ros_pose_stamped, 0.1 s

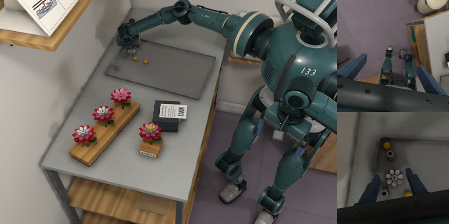R 166 -830 58, -41 -40 -82, -70 71 0, 56. L 390 147 400, 0 0 -100, 0 -100 0, 110. Base. Camera 997 346 1197, -44 -47 -76, -73 68 0
right_pose: {position: {x: 0.1659, y: -0.8296, z: 0.0580}, orientation: {x: 0.360, y: -0.883, z: 0.115, w: 0.279}}
right_gripper: {position: 0.0560}
left_pose: {position: {x: 0.3899, y: 0.1471, z: 0.3998}, orientation: {x: 1.000, y: 0.001, z: 0.001, w: 0.000}}
left_gripper: {position: 0.1100}
base: {forward: 0.0000, left: 0.0000, turn_left: 0.000}

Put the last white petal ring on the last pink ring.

right_pose: {position: {x: 0.1664, y: -0.8293, z: 0.0550}, orientation: {x: 0.361, y: -0.882, z: 0.115, w: 0.279}}
left_pose: {position: {x: 0.3900, y: 0.1473, z: 0.3997}, orientation: {x: 1.000, y: 0.001, z: 0.001, w: 0.000}}
